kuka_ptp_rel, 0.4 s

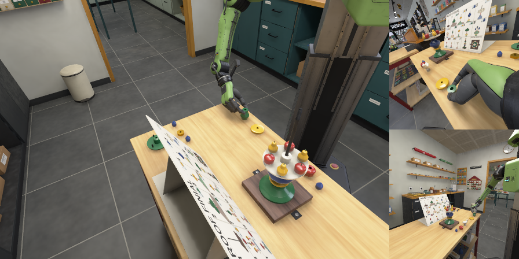R joints -55 59 87 38 97, 216 -365 819, 15 75 -65, 98 -19 0, 9, tips 15 29 124, 15 62 125, 6 44 70, -10 40 61. Torso joints 759. Camera 975 -286 1403, -68 -28 -67, -31 95 -8

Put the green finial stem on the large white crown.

PTP_REL {A1 -1.01, A2 5.52, A3 2.31, A4 1.09, A5 2.74}
GRIP(0.0)
SET_index({index_x 0.9, index_y -1.1, index_z -0.6})
SET_middle({middle_x 0.1, middle_y 0.2, middle_z -3.4})
SET_ring({ring_x 0.0, ring_y 1.3, ring_z -3.3})
SET_torso({t1 -1.9})
